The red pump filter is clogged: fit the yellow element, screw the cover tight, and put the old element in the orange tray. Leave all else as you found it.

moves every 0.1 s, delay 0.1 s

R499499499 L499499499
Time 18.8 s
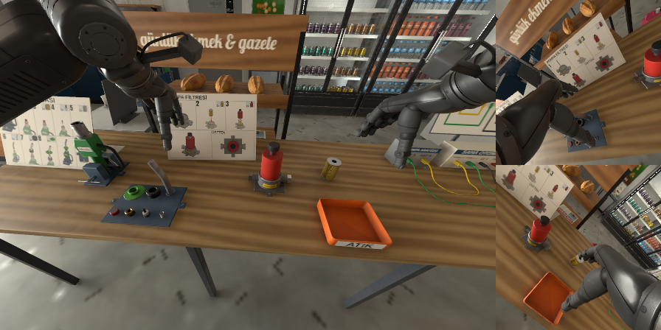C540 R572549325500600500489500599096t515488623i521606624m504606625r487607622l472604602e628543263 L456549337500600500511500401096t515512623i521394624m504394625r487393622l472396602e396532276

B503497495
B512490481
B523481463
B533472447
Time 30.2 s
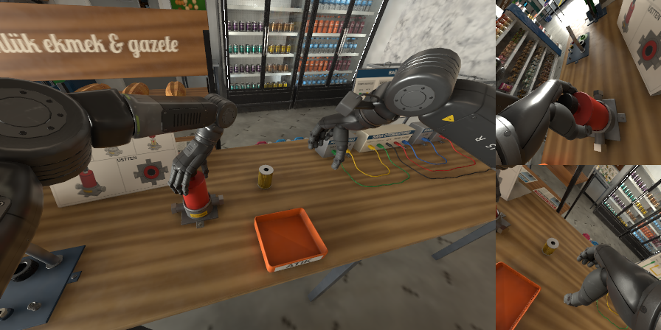C540 R551564338500600500469500595077t515501624i521593625m504593625r488594622l473595607e620546276 L460590337500600500577500564071t516494625i520407625m503408625r487416622l473414609e438525290

L499499499500516500500t500501500i500498500m500498500r500497500l500497500
L499499499500526500500t500502500i500498500m500498500r500497500l500497500
L500498498500540500500t499511499i500494500m501493500r500489500l500493498
L500498498500550500500t499509500i500496500m501495500r501490500l500493497e482480488
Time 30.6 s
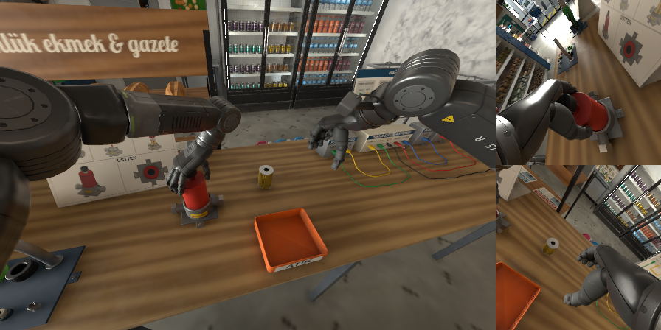C540 R551564338500600500469500595077t515501624i521593625m504593625r488594622l473595607e620546275 L460590337500600500591500541076t516496625i520405625m503406625r487413622l472410609e437523289

L500498497500556500500t499506500i501500500m501499500
L500499497500557500500t499500500i500503500m500503500e463491487
L500499498500557500500
L499499498500556500500t500499500i500501500m500501500
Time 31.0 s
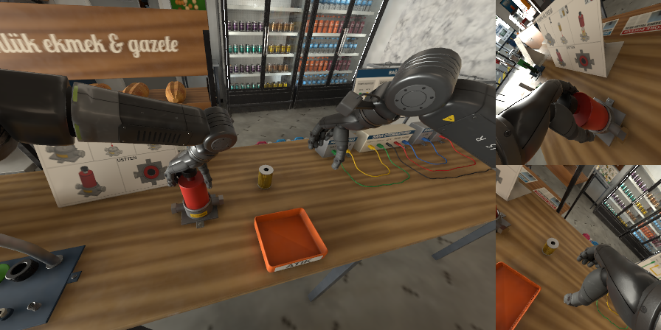C540 R551564338500600500469500595077t515501624i521593625m504593625r488594622l473595607e620546276 L460590336500600500593500463085t515503624i521404625m504404625r488404622l473407608e426516284

L500498498500556500500e453499479
L500499497500556499500
L499499497500556499500e451510475
L498500498500555499500
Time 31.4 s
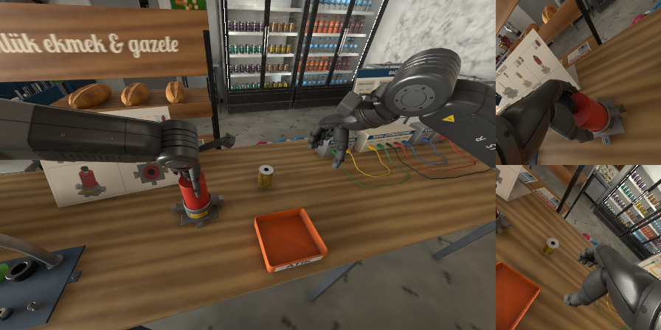C540 R551564338500600500469500595077t515501624i521593625m504593625r488594622l473595607e620546276 L461590336500600500526500404084t515503624i521404625m504404625r488403622l473407608e402518273

L497499499500551499500e463516479
L497499499500546499500
L498499499501541499500
L498500500500539499500
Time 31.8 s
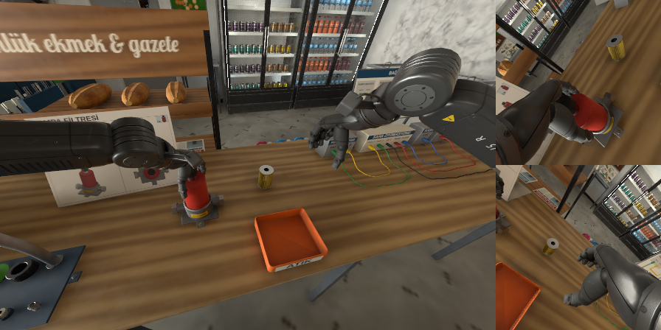C540 R551564338500600500469500595077t515501624i521593625m504593625r488594622l473595607e621546276 L461590335499600500459500409084t515503624i521404625m504404625r488403622l473407608e389525266

L498499501500538499500
L498499500500538500500
L498500499500540500500
L499499499500541500500
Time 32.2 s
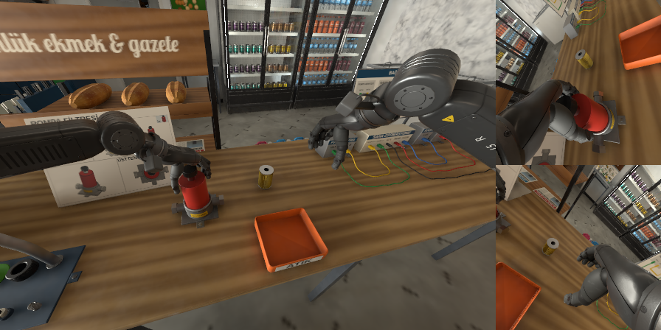C540 R551564338500600500469500595077t515501624i521593625m504593625r488594622l473595607e621546276 L460590336500600500417500444084t515503624i521404625m504404625r488403622l473407608e386536268

L499500500500546500500
L499500500500552500500
L499500500500556500500e535515533
L499499500500557500500
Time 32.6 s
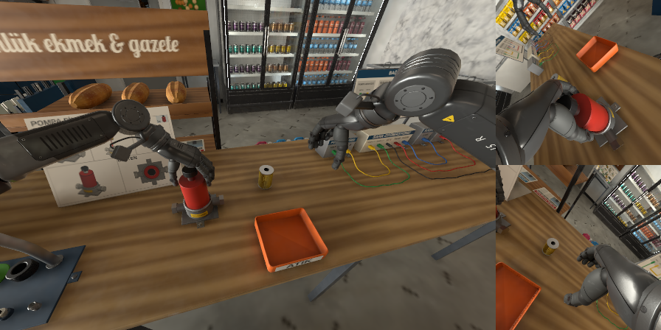C540 R551564338500600500469500595077t515501624i521593625m504593625r488594622l473595607e621546276 L460590336500600500400500503084t515503624i521404625m504404625r488403622l473407608e391544275

L499498500500558500500
L500499500500557501500e557501531
L500499500500551501500
L500499500500542502500
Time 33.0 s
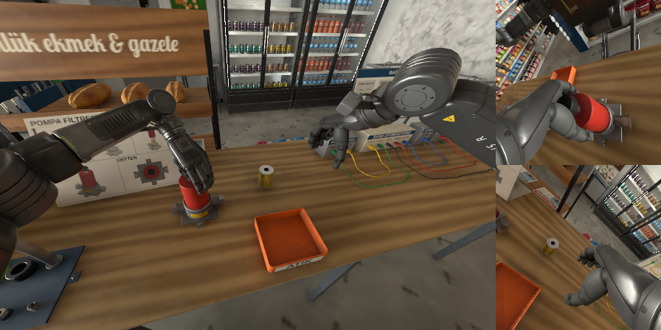C540 R551564338500600500469500595077t515501624i521593625m504593625r488594622l473595607e620546275 L460590336502600500440501580084t515503624i521404625m504404625r488403622l473407608e415547290

L499500499500534502500e537486511
L499499499501530502500e534471506
L498498500501527501500e533468502
L498498500501520501500e527478501
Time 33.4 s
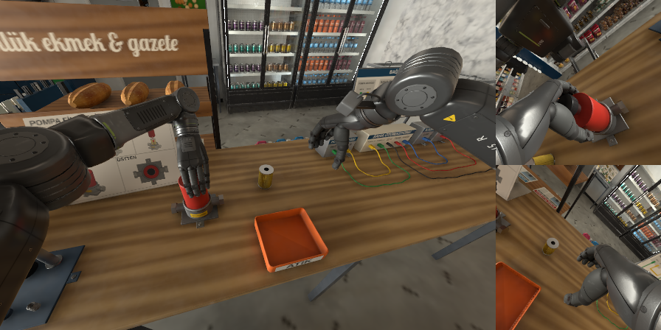C540 R551564338500600500469500595077t515501624i521593625m504593625r488594622l473595607e620546275 L460590336501600500480501598084t515503624i521404625m504404625r488403622l473407608e428538292

L498499500500513501500
L498499499500506500500e509496501
hold
hold
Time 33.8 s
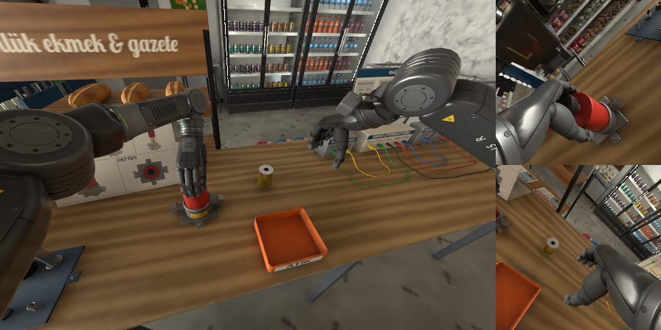C540 R551564338500600500469500595077t515501624i521593625m504593625r488594622l473595607e620545275 L459590336500600499492501600084t515503624i521404625m504404625r488403622l473407608e432535292

hold
L500499499500499500500t500499500i500502500m500501500r500501500l499502501
L500499499500498500500t500493500i500508500m500506500r500506500l499506502
L500499499500495500500t500488500i500513500m500512500r500512500
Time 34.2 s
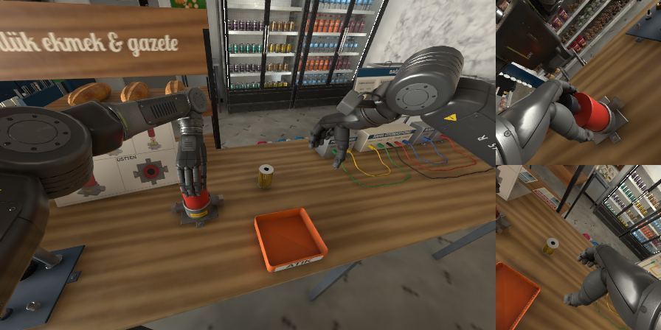C540 R551564338500600500469500595077t515501624i521593625m504593625r488594622l473595607e620546275 L459590336500600499491501600082t515502624i521405625m504405625r488404622l473408608e432534292

L499499498501489500500t500489500i500506500m500511500r500511500l500505500
L499499498501471500500t500499501i500502501m500498500r500504500l500499500e473509497
L498499498501453500500t501486501i499508501m500500499
L498500498500443500500t501472498i499515500m500504499
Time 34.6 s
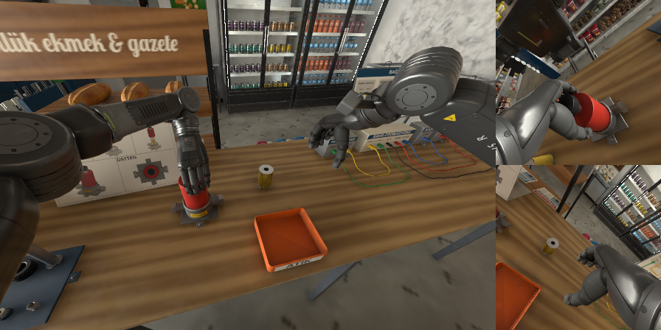C540 R551564338500600500469500595077t515501624i521593625m504593625r488594622l473595607e620546275 L460590336500600500454500589071t514496625i521410626m504410625r488414622l472411609e422536290

L498499497500441500500t503467496i499518499m500507499e441508479
L499499497500441499500t504468496i499520499m500508500l500501500
L500499496501442499500m501509500r500501500l500502500
L501498496501443499500e458483465
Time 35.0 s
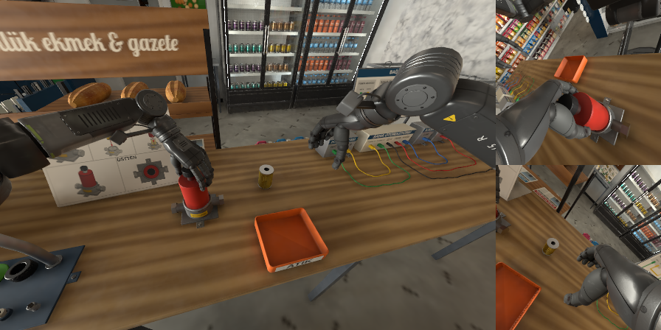C540 R551564338500600500469500595077t515501624i521593625m504593625r488594622l473595607e621546275 L460590336499600500403499525068t513493625i521410625m503410625r488414622l472413610e399537279

L501499496501443499500t505468495e468475466
L502499497500447499500e482469471
L502499497500453499500
L503499497500459499500t507468496m500509499
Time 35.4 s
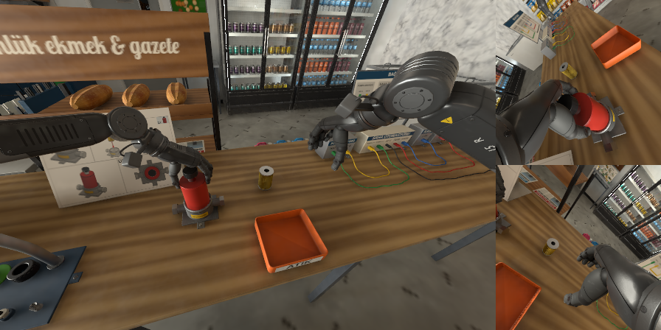C540 R551565338500600500469501595077t515501624i521593625m504593625r488594622l473595607e621546276 L460590336500600500412500452068t513493625i521410625m504410625r488415622l472413609e391526268

L503498497501466500500e518455487
L503498497501472500500
L503499498500475500500
L502499498500475500500e537461495
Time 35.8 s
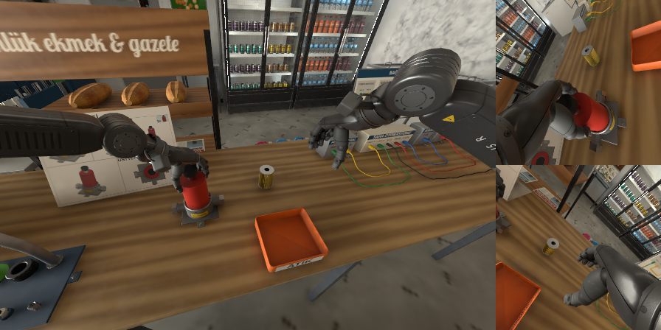C540 R551564338500600500469501595077t515501624i521593625m504593625r488594622l473595607e621546275 L460590336500600500438500422068t513493625i520410625m503411625r488415622l472413609e396512263

L502499497500474501500e531472497
L503499498500474501500e524483500
L502499498500474500500t508469495i500521499e521488502
L502498498501473500500e517493504
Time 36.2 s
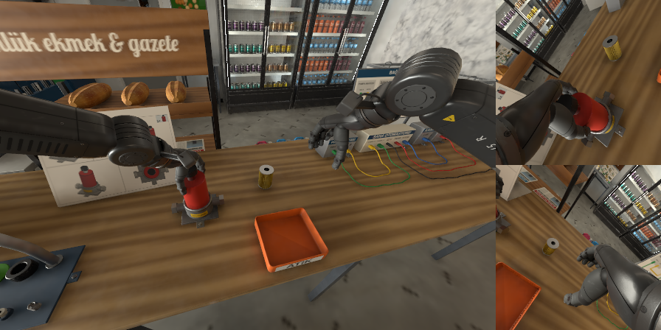C540 R551564338500600500469500595077t515501624i521593625m504593625r488594622l473595607e621546275 L460590336500600499471500404068t513493625i520410625m503410625r488415622l472413609e408500262

L503499499501466501500e513502511
L504499500500455501500e512512521
L503498500500446501500e514521530
L503498501500443500500e517530536
